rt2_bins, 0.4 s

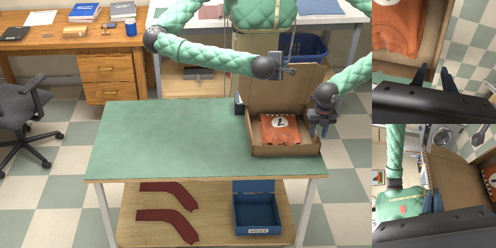R 656 3 347, -74 56 -37, 45 0 -89, 2. L 785 148 79, 0 1 -100, 0 100 1, 36. Base. Camera 2058 -354 1165, -78 -3 -62, -1 100 -4

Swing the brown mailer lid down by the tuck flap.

0 128 128 128 128 128 128 255 128 128 103 127 128 130 172 128 128 128
